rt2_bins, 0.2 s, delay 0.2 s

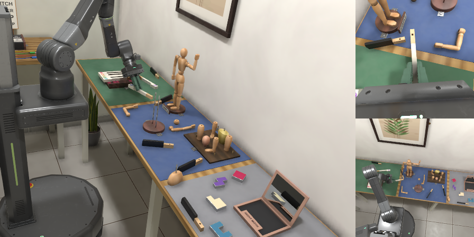R 482 38 66, 18 -59 -79, -96 -29 0, 11. Base. Camera -211 -1418 799, 48 73 -48, 86 -49 13

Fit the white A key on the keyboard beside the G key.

0 120 144 132 127 126 157 255 128 128 128
